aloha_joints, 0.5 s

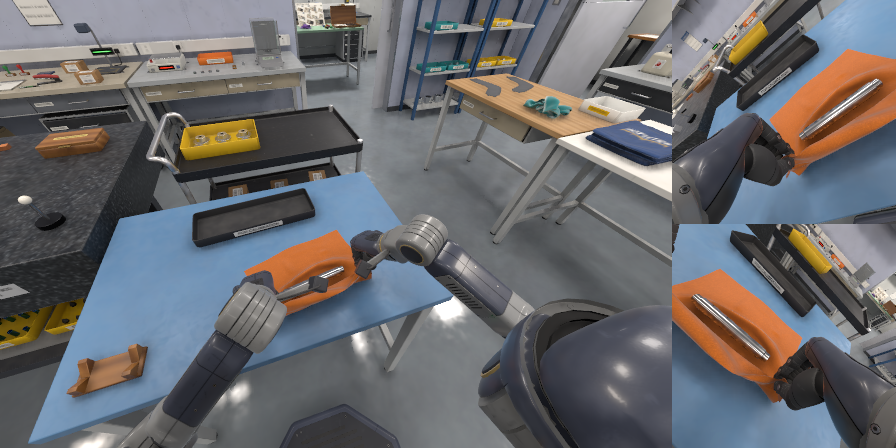R joints 73 46 -85 122 39 -79 19, 430 -190 856, 1 1 -100, 95 31 1, 0, tips 16 38 123, 22 50 126, 4 44 124, -12 47 121, -28 49 110. L joints 8 26 -59 122 -11 -114 54, 385 41 867, 2 0 -100, -99 -14 -2, 0, tips 16 -37 123, 22 -49 125, 4 -44 124, -12 -47 122, -28 -49 109. Torso joints 515. Base. Camera 110 -25 1378, 67 -20 -72, -29 -96 0
[0.146, 0.451, -1.036, 2.122, -0.198, -1.996, 0.939, 0.00, 0.016, -0.037, 0.123, 0.022, -0.049, 0.125, 0.004, -0.044, 0.124, -0.012, -0.047, 0.122, -0.028, -0.049, 0.109, 1.268, 0.797, -1.488, 2.130, 0.686, -1.383, 0.337, 0.00, 0.016, 0.038, 0.123, 0.022, 0.050, 0.126, 0.004, 0.044, 0.124, -0.012, 0.047, 0.121, -0.028, 0.049, 0.110, 0.515, 0.000, 0.000, 0.000]

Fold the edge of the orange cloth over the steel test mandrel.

[0.214, 0.525, -0.930, 1.962, -0.087, -1.834, 0.844, 0.00, 0.021, -0.077, 0.099, 0.017, -0.022, 0.110, 0.005, -0.034, 0.118, -0.012, -0.048, 0.122, -0.028, -0.050, 0.109, 1.040, 0.867, -1.372, 1.927, 0.700, -1.323, 0.363, 0.00, 0.021, 0.076, 0.100, 0.018, 0.022, 0.111, 0.005, 0.034, 0.118, -0.012, 0.047, 0.121, -0.028, 0.050, 0.110, 0.515, 0.000, 0.000, 0.000]
